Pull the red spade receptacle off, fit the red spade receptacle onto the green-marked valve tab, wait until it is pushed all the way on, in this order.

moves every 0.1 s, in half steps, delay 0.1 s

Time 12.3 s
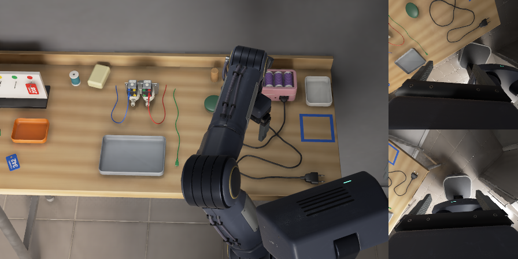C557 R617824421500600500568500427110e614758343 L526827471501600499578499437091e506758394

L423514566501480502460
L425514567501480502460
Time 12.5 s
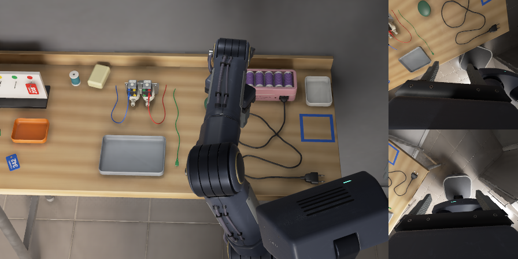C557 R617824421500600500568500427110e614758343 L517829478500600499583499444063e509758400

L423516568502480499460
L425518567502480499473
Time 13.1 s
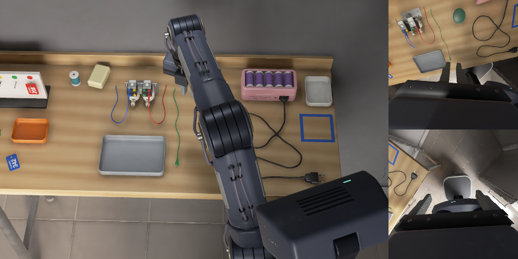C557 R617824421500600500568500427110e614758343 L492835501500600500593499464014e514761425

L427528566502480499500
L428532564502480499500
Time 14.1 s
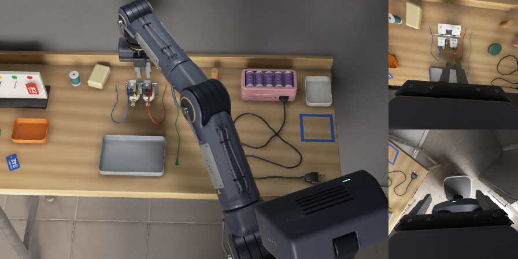C557 R617824421500600500568500427110e614758342 L464851527500600500600500496014e505791460

hold
L501514496
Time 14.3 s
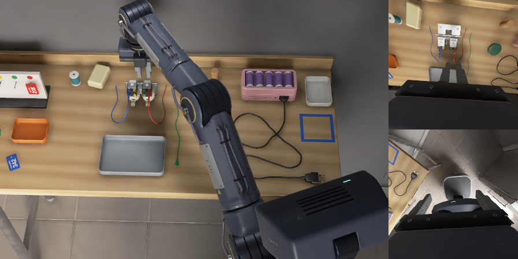C557 R617824421500600500568500427110e614758342 L464851527500600500600500496014e505791460

L502540493
L504564492
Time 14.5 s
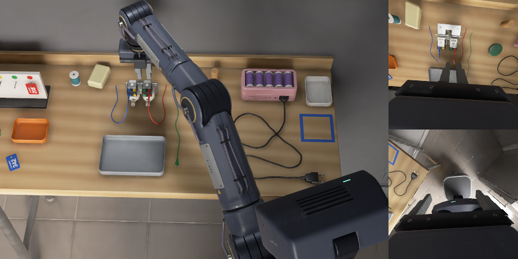C557 R617824421500600500568500427110e614758342 L464854527500600500600500496014e505791460

L504580492
L503576495
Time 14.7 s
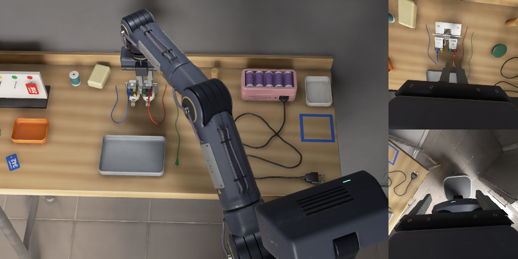C557 R617824421500600500568500427110e614758342 L464862527500600500600500496014e506791460

L503568495
L503554495
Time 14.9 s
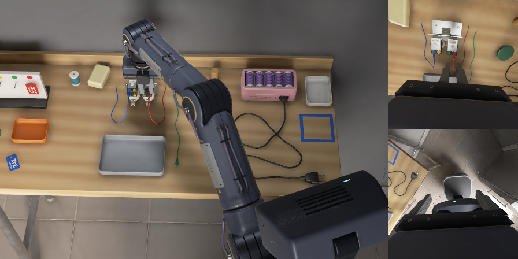C557 R617824421500600500568500427110e614758342 L465870526500600500600500496014e506793461

L501538496
L501524496
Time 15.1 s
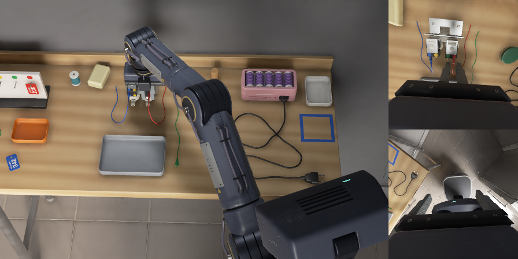C557 R617824421500600500568500427110e614758342 L465876526500600500600500496014e505794463

L501518496
L499510498
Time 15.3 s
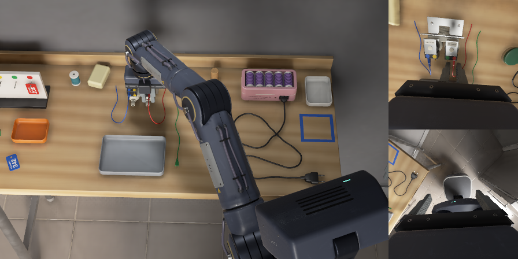C557 R617824421500600500568500427110e614758342 L465879526500600500600500496014e505795463

hold
hold
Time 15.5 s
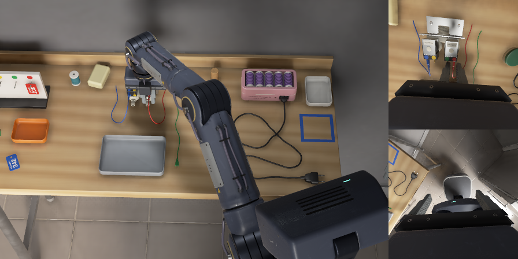C557 R617824421500600500568500427110e614758342 L465880526500600500600500496014e505796463

hold
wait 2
L501494496
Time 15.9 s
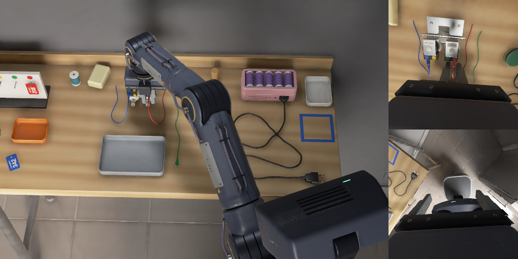C557 R617824421500600500568500427110e614758342 L465880526500600500600500496014e505796463

L500494494
hold
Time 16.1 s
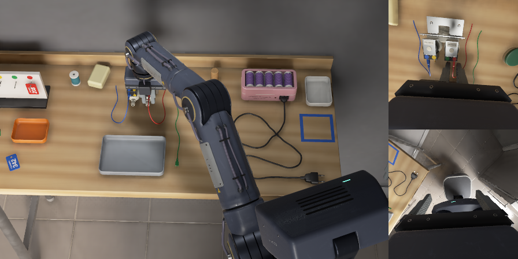C557 R617824421500600500568500427110e614758342 L465879526500600500600500496014e505796463

hold
L499498498500500500486
hold
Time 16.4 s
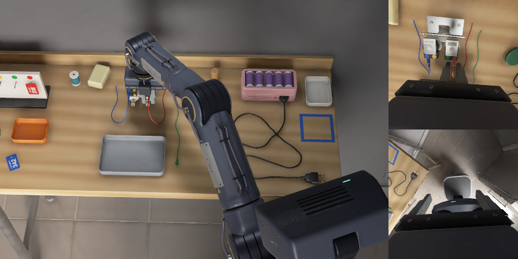C557 R617824421500600500568500427110e614758342 L465879526500600500600500496014e505795463

hold
hold
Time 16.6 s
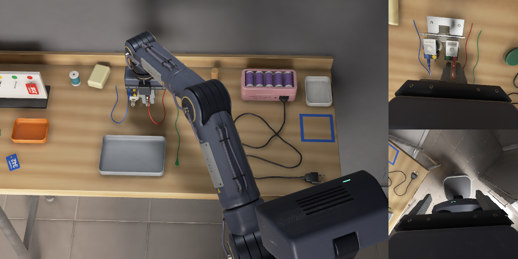C557 R617824421500600500568500427110e614758342 L465879526500600500600500496005e505795463

hold
hold
L499498492
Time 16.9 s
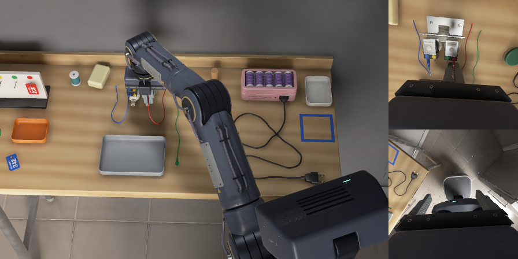C557 R617824421500600500568500427110e614758342 L465879526500600500600500496004e505795463

L500498487
L499498479
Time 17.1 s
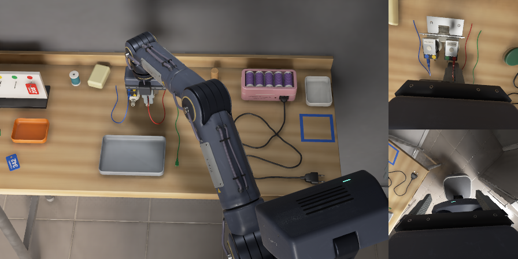C557 R617824421500600500568500427110e614758342 L465879526500600501600500496003e505795463

L499498473497500499500
L499496466
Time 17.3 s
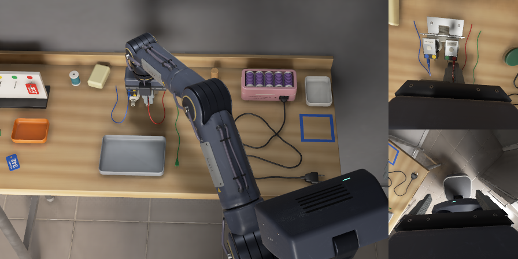C557 R617824421500600500568500426110e614758342 L465879526499600502600501496003e506794462

L498496463
L496496470
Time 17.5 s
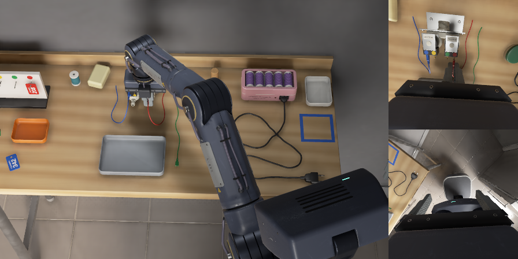C557 R617824421500600500568500427110e614758342 L465879522500600500600500496003e506792461

L496500487
L491502497
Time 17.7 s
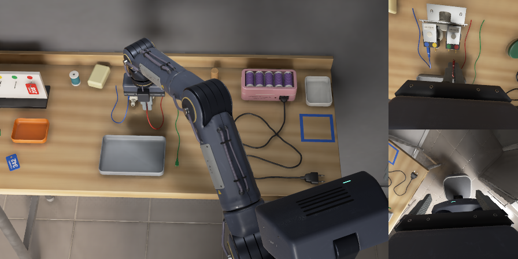C557 R617824420500600500568500427110e614758342 L464879520500600500600500496003e505791460

L485500501
L487496504
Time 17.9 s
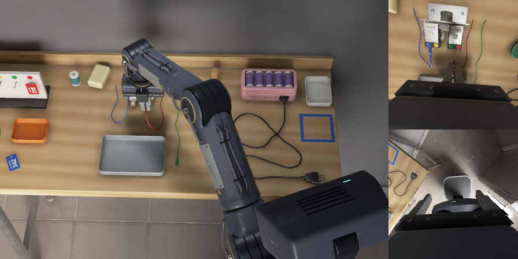C557 R617824421500600500568500427110e614758342 L463879520500600500600500496003e505791460

L490496509
L493498511
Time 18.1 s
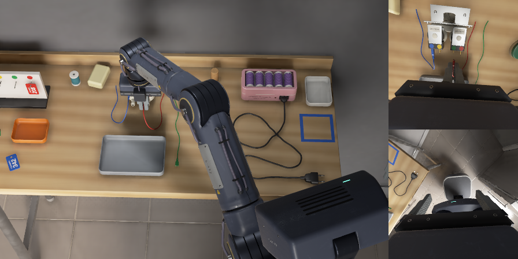C557 R617824421500600500568500426110e614758343 L461879521500600500600500496003e504792461

L496498508
L499498504
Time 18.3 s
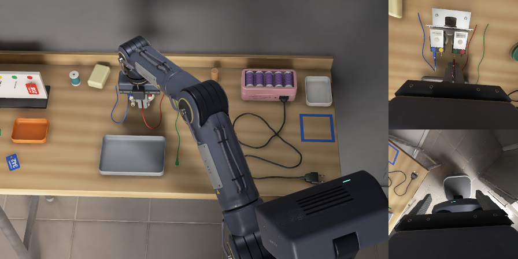C557 R617824421500600500568500427110e614758342 L461879522500600500600500496003e504794462

hold
L501498497
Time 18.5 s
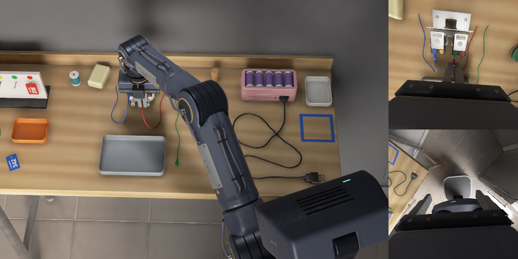C557 R617824421500600500568500427110e614758342 L461879523500600500600500496003e503795462

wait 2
L500496500
L499496504
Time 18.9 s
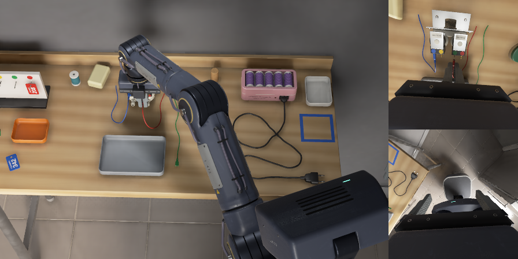C557 R617824421500600500568500427110e614758342 L461879523500600500600500496003e503795462

L499498504
L501500504
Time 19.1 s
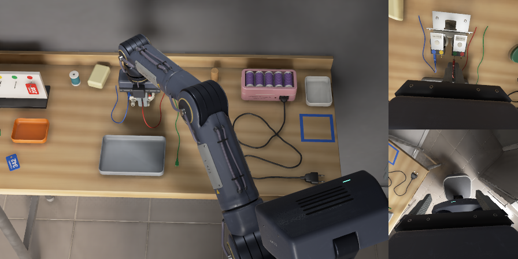C557 R617824421500600500568500427110e614758342 L461879524500600500600500496003e503795462

L502498506
L501498508
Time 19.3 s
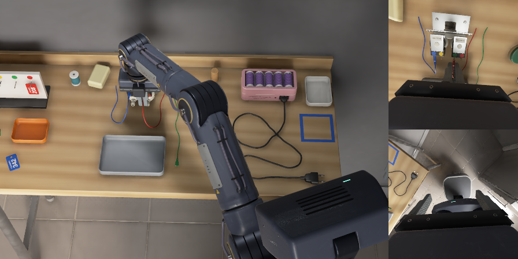C557 R617824421500600500568500427110e614758342 L461879524500600500600500496003e503796463

L500498513504500501500
L499498517
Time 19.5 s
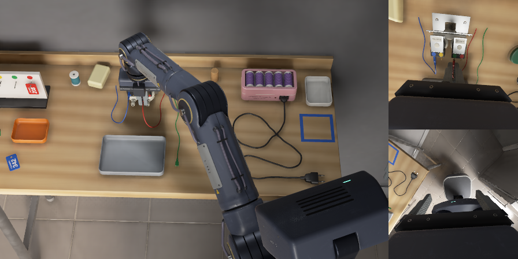C557 R617824420500600500568500427110e614758342 L461879524500600499600500496003e503797463

L501498521
L501498523506500500500
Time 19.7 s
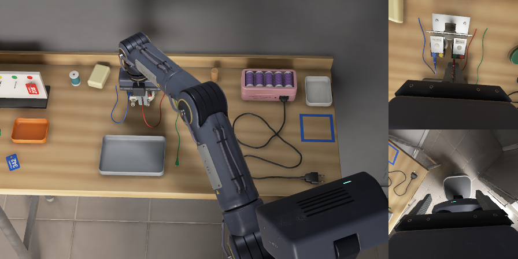C557 R617824420500600500568500427110e614758343 L461879525500600499600500496003e503798463

L501498523
L500498525
